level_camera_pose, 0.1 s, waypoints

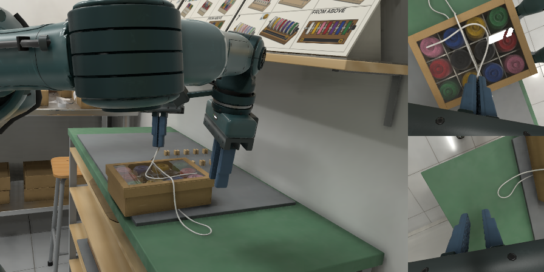R 43 210 620, -6 99 14, -30 -15 94, 20. L -91 232 904, 3 96 -26, -99 7 14, 3. Base. Camera 369, 2 22 97, 100 -9 0
R511552405494599514470485594020 L477558476503596474401507514003 B500500500

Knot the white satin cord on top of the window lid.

L484558479501596474403507523005
